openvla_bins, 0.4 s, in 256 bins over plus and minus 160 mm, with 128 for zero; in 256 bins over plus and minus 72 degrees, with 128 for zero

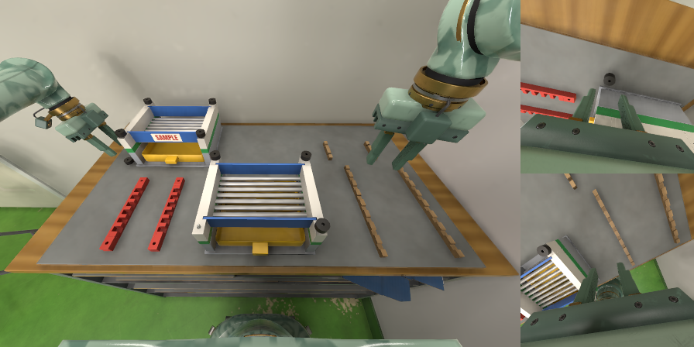R 239 -26 332, 0 64 77, 95 24 -20, 36. L -461 -84 552, 31 62 73, 0 -76 65, 42. Base. Head 0 50. Camera 456, 0 -64 -77

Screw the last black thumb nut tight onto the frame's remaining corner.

128 128 128 128 128 128 83 128 134 136 128 128 128 97 128 128 128 128 128
